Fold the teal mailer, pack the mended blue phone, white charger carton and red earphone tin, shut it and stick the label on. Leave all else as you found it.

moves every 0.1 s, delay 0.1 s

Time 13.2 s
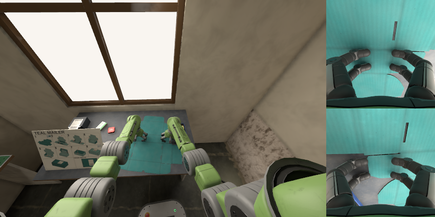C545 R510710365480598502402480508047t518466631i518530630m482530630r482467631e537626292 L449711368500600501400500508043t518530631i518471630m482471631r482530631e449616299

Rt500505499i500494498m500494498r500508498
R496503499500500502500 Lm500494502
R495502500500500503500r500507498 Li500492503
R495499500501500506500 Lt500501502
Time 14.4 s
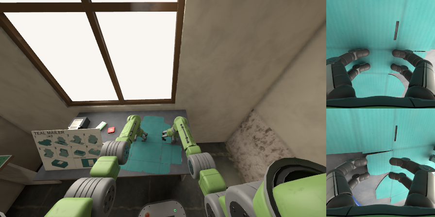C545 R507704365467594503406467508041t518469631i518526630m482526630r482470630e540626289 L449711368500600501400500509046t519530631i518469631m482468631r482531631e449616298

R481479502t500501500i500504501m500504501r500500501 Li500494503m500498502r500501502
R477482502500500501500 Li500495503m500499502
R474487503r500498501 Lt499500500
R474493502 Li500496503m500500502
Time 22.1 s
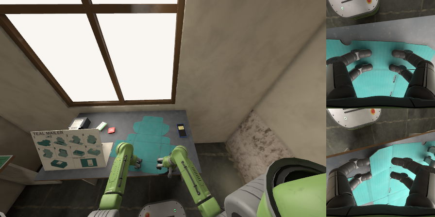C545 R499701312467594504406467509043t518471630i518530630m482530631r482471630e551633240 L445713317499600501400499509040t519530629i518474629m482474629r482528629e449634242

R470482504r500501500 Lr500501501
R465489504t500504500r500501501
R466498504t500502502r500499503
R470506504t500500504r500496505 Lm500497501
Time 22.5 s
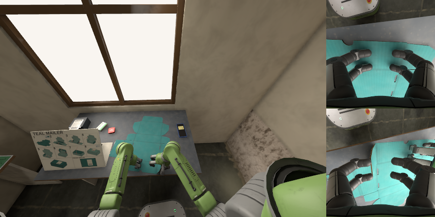C545 R488695314467594504406467509037t518477626i518530631m482530631r482477626e549632246 L445713317499600501400499509040t519530629i518474629m482474629r482529629e449634242

R475517503t500496505r500493507
R479525503t500494505r500492505
R482521503t500496502r500498500
R486522501t500497501 Lm500498502
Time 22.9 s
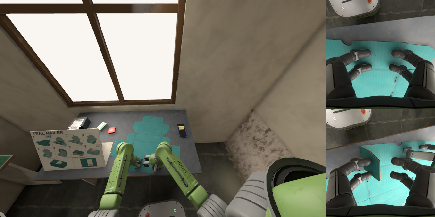C545 R478704314467594503406467509042t518471631i518530631m482530631r482470631e546634251 L446713317500600501400500509041t519529629i518473629m482473629r482528629e450634241

R490518501t500498501
R494512501t500498500 L501508497
hold
hold
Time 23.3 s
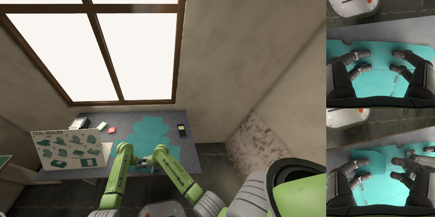C545 R476709314466594504406466510044t518470631i518530631m482530631r482470631e544636253 L446713317500600501400500509041t519529629i518473629m482473629r482528629e450634242

R505495499
R510488499
R517486498
R521488498
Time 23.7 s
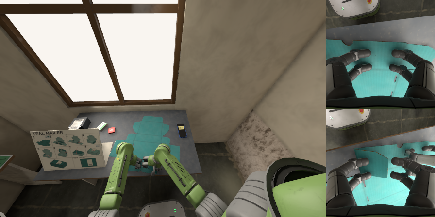C545 R482704314466594504406466509044t518469631i518530631m482530631r482470631e547635250 L446713317500600501400500509041t519529629i518473629m482473629r482528629e450634242

R520496498499500495500
R516504499498500488500t500501499
R512509499498500485500
R510511499498500484500
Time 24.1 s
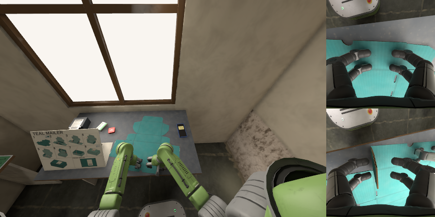C545 R489706313482598502402482510044t518470630i518530631m482530631r482470631e546633250 L446713317500600501400500509041t519529629i518473629m482473629r482528629e450634242

R510512498498500484500
R509511498499500484500
R506508499499500489500
hold
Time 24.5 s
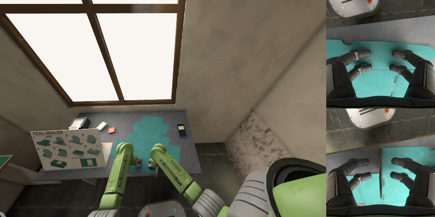C545 R492710312500600501401500510043t518470630i518530631m482530631r482470631e542633255 L446713317500600501400500509041t519529629i518473629m482473629r482528629e450634242

hold
hold
Rt500505500i500496500m500496500r500505500
Rt500506500i500495500m500495500
Ri500495500m500495500r500505500
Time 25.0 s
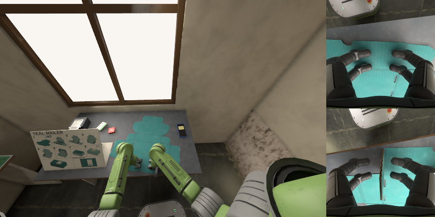C545 R492710312500600500401500510035t518475630i518526630m482526630r482474631e542633255 L446713317500600501400500509041t519529629i518473629m482473629r482528629e450634242

Ri500495500m500495500r500505500
Rt500502500i500495500m500495500r500505500
Ri500495500m500495500r500505500
Rt500503500i500495500m500495500r500505500
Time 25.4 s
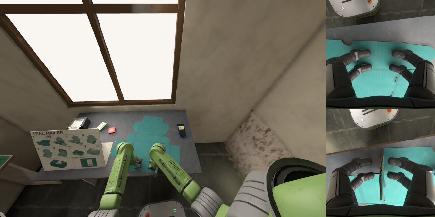C545 R492710312500600500401500510028t518477630i518521630m482521630r482479631e542633255 L446713317500600501400500509041t519529629i518473629m482473629r482528629e450634242

Rt500503500i500495500m500495500r500505500
Rt500504500i500495500m500495500r500505500
Rt500504500i500495500m500495500r500505500
Rt500504500i500495500m500495500r500505500
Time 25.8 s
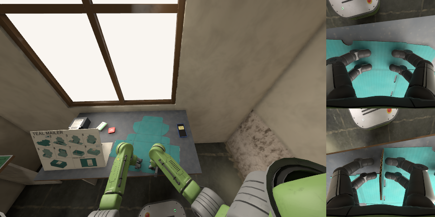C545 R492710312500600500401500510017t518482631i518515630m482515630r482485631e542633255 L446713317500600501400500509041t519529629i518473629m482473629r482528629e450634242

Rt500504500i500495500m500495500r500505500
Rt500504500i500495500m500495500r500505500
Rt500504500i500495500m500495500r500505500
Rt500504500i500495500m500495500r500505500
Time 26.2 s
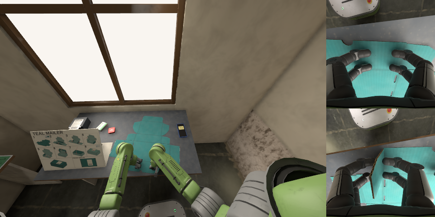C545 R492710312500600500401500510007t518487631i518510631m482510631r482491631e542633255 L446713317500600501400500509041t519529629i518473629m482473629r482528629e450634242

Rt500504500i500495500m500495500r500505500
Rt500505500i500500499m500500499r500500499
Rt500505500i500501499
R500501500t500501499i500496497m500496497r500505497 L501503497
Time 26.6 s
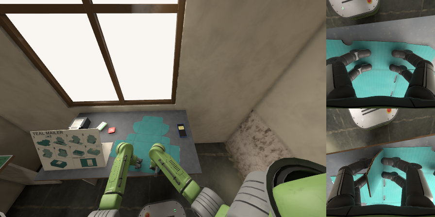C545 R492710312500600500401500510002t518492631i518510631m482510631r482491631e542633255 L446713317500600501400500509041t519529629i518473629m482473629r482528629e450634242

R497500500t500505496i500486493m500486493r500513493 L501491497
R500499502500498500500t500510492i500479487m500479487r500520487 L502482495500498500500
R514499504500494500500t500512491i500478485m500478485r500521485 L504483493500494500500i500499501r500501501
R526499506500490500500t500511492r500522485 L506490487500490500500t500501500i500499500m500499500
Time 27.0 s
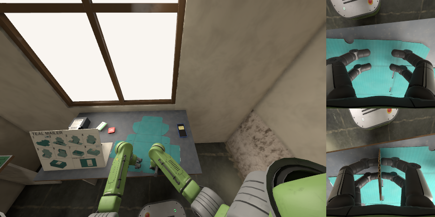C545 R494709313500600500400500506000t518492629i518507630m482507630r482493630e543633254 L447708314500600500400500505042t519529631i518471630m482471631r482529630e450632238

R531499507501489500500 L506493485500488499500i500499500
R531499508501489500500 L501495485500488498500
R531500508500489499500r500522484 L490499486500490496500
R526501507500490499500 L482504489500493495500
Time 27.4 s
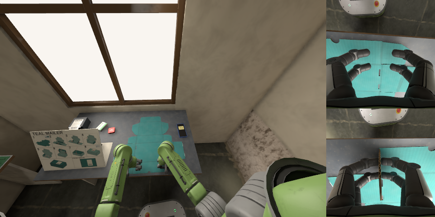C545 R507709317500600500401500490000t518492629i518506630m482507631r482492630e546634252 L446706309503600501401503488044t519530631i518470630m482470631r482530631e450631233

R514503503 L479513493500497495500
R504504500 L483516496500499496500
L491510498
hold
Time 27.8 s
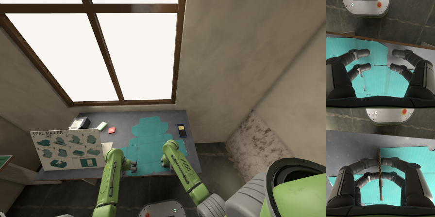C545 R511710318500600501401500485000t518492629i518506630m482507631r482492630e547634251 L440711307509600501402509485044t519530631i518470630m482470631r482530631e451632233

hold
hold
hold
hold
L500500501
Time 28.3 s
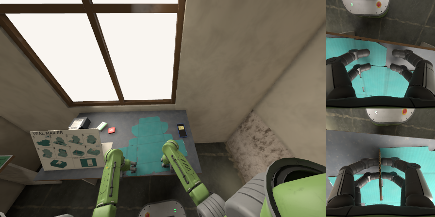C545 R511710318500600501401500485000t518492629i518506630m482507631r482492630e546634251 L440711307509600501402509485044t519530631i518470630m482470631r482530631e450632233

hold
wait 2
R500504499 L501501500
hold
Re499495502 Le500493501
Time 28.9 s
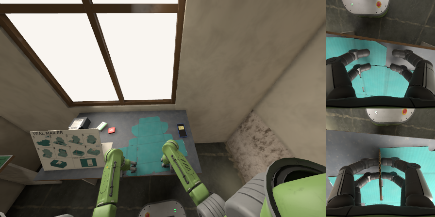C545 R511710318500600501401500485000t518492629i518506630m482507631r482492630e546634251 L440711307509600501402509485044t519530631i518470630m482470631r482530631e450632233

Re499491502 Le500489502
Re499491502 L500499500e500490502
R500503499 Le500494500
hold
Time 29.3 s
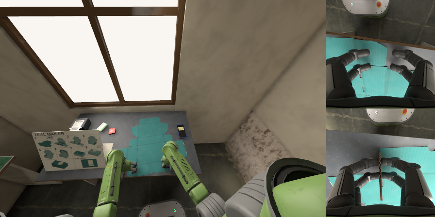C545 R511714318500600501401500485000t518492629i518506630m482507631r482492630e546634252 L440715307509600501402509485044t519530631i518470630m482470631r482530631e450632234

hold
hold
L502505500
L503509500
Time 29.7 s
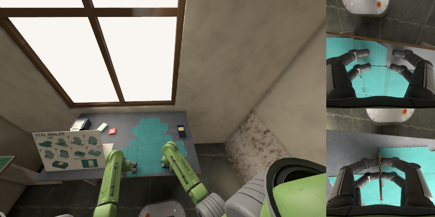C545 R511714318500600501401500485000t518492629i518506630m482507631r482492630e546635252 L440717307509600501402509485044t519530631i518470630m482470631r482530631e450633234

Rt500511493i500480486r500523483 L502507500
L502503499
L504503499r500501501
L507503500
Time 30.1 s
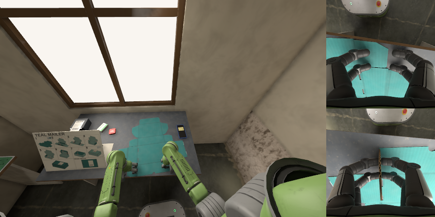C545 R511714318500600501401500485000t519493629i518506630m482507631r482492630e546635252 L441717308508600501401508485044t519530630i518470630m482470631r482530630e450633235

L509502500
L509502500t499500501
hold
Lr500500501
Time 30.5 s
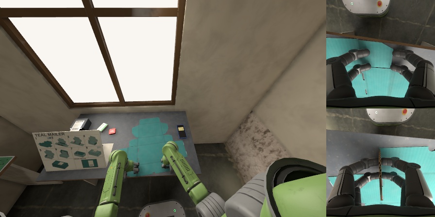C545 R511714318500600501401500485000t519493629i518506630m482507631r482492630e546635252 L443717308508600501401508485045t518531630i518470630m482470631r482531630e450633235

Lt500498501
L503502499500500498500r500499502
L503500499501500491500t500497501
L503499499502499485500
L503500499502499489500r500497501
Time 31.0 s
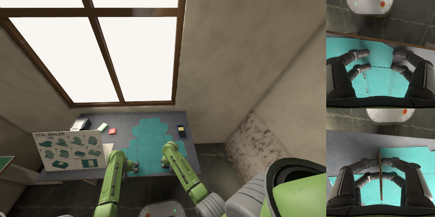C545 R511714318500600501401501485000t519493629i518506630m482507631r482492630e546635252 L443716308518598503403518485046t518532631i518470630m482470631r482532631e450633235

L503502499501500495500t501495500
Lr500497500
L504502499500500498500
L504500499500500494500t500495499r500497499
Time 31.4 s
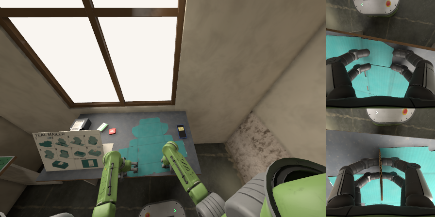C545 R511714318501600501401501485000t519492629i518506630m482507631r482492630e546635252 L444715308522597504404523485046t519532632i518470630m482470631r482531632e450633235

L504497499501500490500t500494499
L504497500501499492500r500496499
L504498500501499496500
L505496501501500497500t500493498r500495499
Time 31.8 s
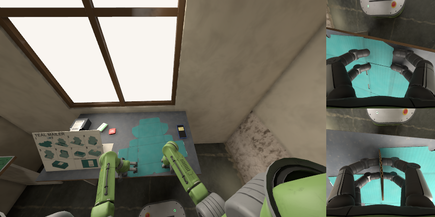C545 R512714318501600500401501485000t519492629i518506630m482507631r482492630e546635252 L444714308530595505406531485046t519532632i518470630m482470631r482532631e450633235

L505493501501500496500
L505494500t499492497r500494498
hold
Lt500491497
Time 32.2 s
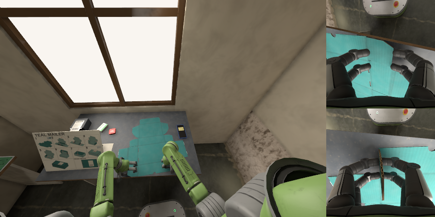C545 R512714318501600500401501485000t519492629i518506630m482507631r482492630e546635252 L444712308533594505407533486045t518531631i518470630m482470631r482531631e450632235

hold
Lt500492497r500494499
Rt500510493r500523481 Lt500491497
Re500500500 L505501500e500505499
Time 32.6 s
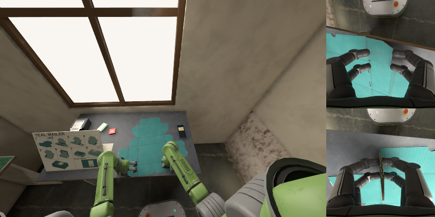C545 R512714318501600500401501485000t519492629i518506630m482506630r482492630e546635252 L444712308533594505407533486044t518531631i518470630m482470631r482530630e450632235

Le500510499
L505500500
L508493500
L512484501
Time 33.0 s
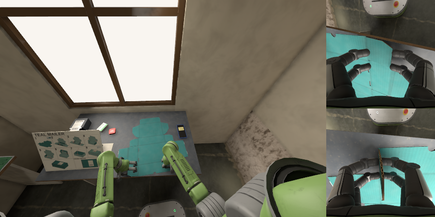C545 R512713318501600500401501485000t519492629i518506630m482506630r482491630e546634252 L445709308533594506407533486044t518530630i518470630m482470631r482530630e450633234

Ri500482487r500524482 L519480502
L525481503500499498500r500496500
L531486503
R500500500500500500500 L501501500500500500500t500499501
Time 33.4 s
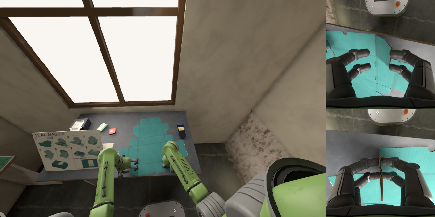C545 R512714318501600500401501485000t519492629i518506630m482506630r482491630e546634252 L447704309532595506406532485037t518523628i518470630m482470631r482528630e450631233

R500500500 Lt500506502r500498501
Lt500507502r500500501
Lr500503500
L502499498r500503500
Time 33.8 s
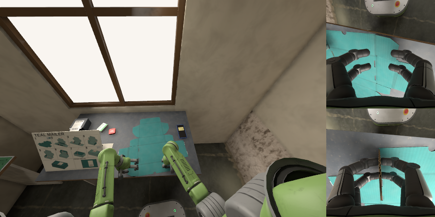C545 R512713318502600500401502485000t519492629i518506630m482506630r482492630e546634251 L447704309532595506406532485043t518529630i518470630m482470631r482528630e450631233

R500500499 L500501498
L500500499
hold
hold
hold
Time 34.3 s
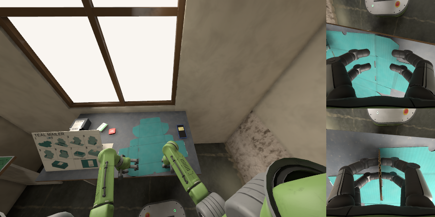C545 R512713318502600500401502485000t519492629i518506630m482506630r482492630e546634251 L447704309532595506406532486044t518530630i518470630m482470631r482529630e450631233

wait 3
L497501499500500501500
L493503498499500502500
L490505497499500502500
L489504497499500503500
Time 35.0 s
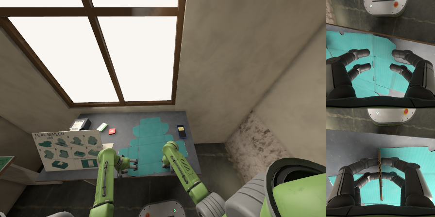C545 R512713318502600500401502485000t519492629i518506630m482506630r482492630e546634251 L445705308530595505406530485044t518530630i518470630m482470631r482529630e450631233

L491503497499500503500
L494502497
hold
hold
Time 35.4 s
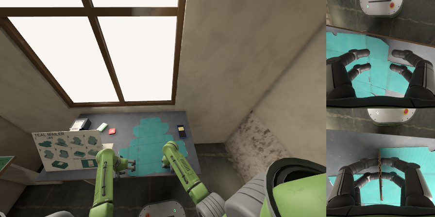C545 R512713318502600500401502485000t519492629i518506630m482506630r482492630e546634251 L442706308528596504405528485044t518530630i518470630m482470631r482529630e450632234

hold
hold
hold
Rr500524480
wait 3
Le501508497
hold
hold
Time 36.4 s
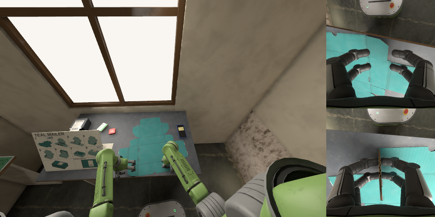C545 R512713318502600500401502485000t519492629i518506630m482506630r482492630e546634251 L442707308527596504405528485044t518530630i518470630m482470631r482529630e450633233

L500499499
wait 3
R500499501 L500499501 B499500500
R500499504 L500499504 B496500500
R499500507 L499500507 B492500500
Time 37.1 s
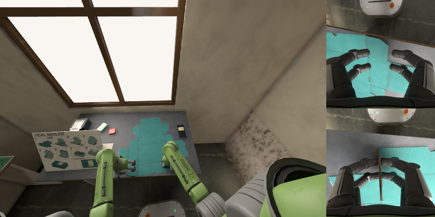C545 R512713319501600500401501485000t519492629i518506630m482506630r482492630e546634252 L442706308528596504405528485044t518530630i518470630m482470631r482529630e450633234

R499500508 L499500507 B490500500
R499499507 L499499507 B490500500
R500500506 L500499506 B492500500
R500500505 L500499505 B495500500
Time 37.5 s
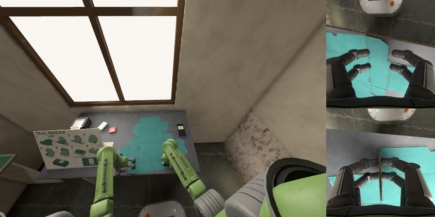C545 R511713322502600500401502485000t519492629i518506630m482506630r482492630e544634255 L441706312528596504405528485044t518530630i518470630m482470631r482529630e449633238

hold
hold
hold
L500500499
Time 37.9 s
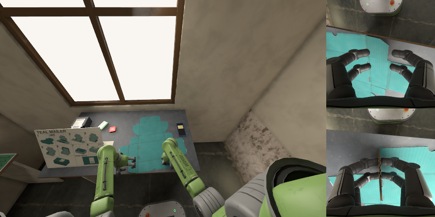C545 R511713323501600500401501485000t519492629i518506630m482506630r482492630e544634256 L441706313528596504405528485044t518530630i518470630m482470631r482529630e449633238

hold
hold
hold
hold
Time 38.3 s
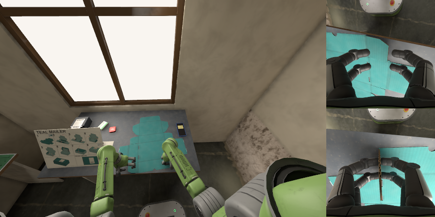C545 R511713323501600500401502485000t519492629i518506630m482506630r482492630e544634256 L441706312528596504405528485044t518530630i518470630m482470631r482529630e449633238

L502515500500500501500
L503528499500500502500
L505522499
L507507500501500499500
